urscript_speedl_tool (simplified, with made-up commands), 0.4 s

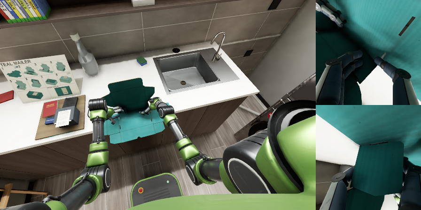R -105 799 524, -75 61 26, -18 19 -96, 54, tips 0 -15 147, 12 57 146, -12 56 146. L -265 791 450, 42 78 47, -66 61 -43, 27, tips 0 23 146, 12 -22 147, -12 -20 146. Base. Camera 1743, 0 83 55, 100 0 0

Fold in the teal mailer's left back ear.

right: speedl(in_tool([0.000, -0.001, 0.001, 0.00, 0.00, 0.00]), a=5)
right: rq_move(174)
right: set_thumb([0.000, 0.000, 0.000])
right: set_index([0.000, 0.000, 0.000])
right: set_middle([0.000, 0.000, 0.000])
left: speedl(in_tool([-0.005, -0.010, 0.008, -0.01, -0.02, -0.03]), a=5)
left: rq_move(197)
left: set_thumb([0.000, 0.000, 0.000])
left: set_index([0.000, 0.000, 0.000])
left: set_middle([0.000, -0.003, -0.001])
set_base([0.000, 0.000, 0.000])
